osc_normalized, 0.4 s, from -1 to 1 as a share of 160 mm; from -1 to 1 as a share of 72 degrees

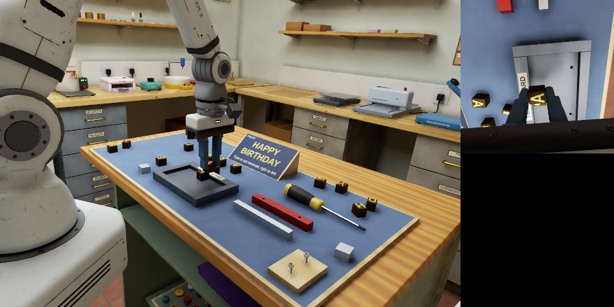R 431 -155 75, 0 -1 -100, -87 50 -1, 25. Base. Camera -251 -420 360, 90 28 -33, 32 -95 5

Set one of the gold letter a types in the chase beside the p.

[-0.001, 0.011, -0.138, 0.002, 0.004, -0.004, 0.65, 0.000, 0.000, 0.000]
